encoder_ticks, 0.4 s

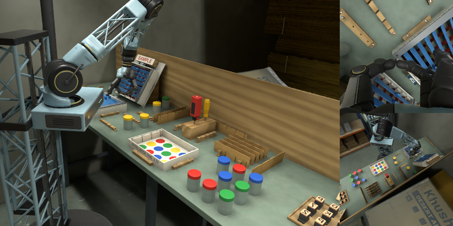R joints -31 49 56 111 -48 54 -67, 233 559 112, -6 -9 -99, -100 2 5, 1, tips 0 -15 158, 30 101 173, 0 10 160, -30 100 174. Torso joints 564. Base. Camera 481 -1136 672, 2 93 -37, 100 0 6
1697,2609,2682,3314,1504,2662,1287,1,0,-15,158,30,101,173,0,10,160,-30,100,174,564,0,0,2048

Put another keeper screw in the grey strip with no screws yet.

1687,2630,2672,3317,1481,2642,1300,0,0,-11,156,30,101,173,0,4,157,-30,100,174,564,0,0,2048
